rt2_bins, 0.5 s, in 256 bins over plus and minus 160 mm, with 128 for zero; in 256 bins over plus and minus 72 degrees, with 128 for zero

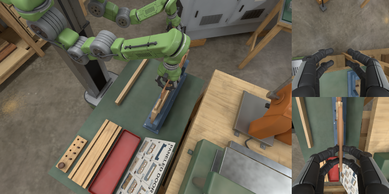R 639 -137 361, 3 1 -100, 100 1 3, 2, tips 19 -8 145, 18 10 144, -18 9 144, -18 -8 144. L 496 391 191, 26 25 -93, 97 -7 25, 34, tips 18 25 147, 18 -25 146, -18 -25 146, -18 25 146. Base. Camera 712 -497 972, -19 38 -91, 88 47 1

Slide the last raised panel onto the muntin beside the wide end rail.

0 127 128 118 128 129 128 255 127 128 127 128 129 129 128 129 129 128 128 128 128 128 128 128 128 128 186 128 128 128 128 128 128 128 128 128 128 128 128 128 128 128
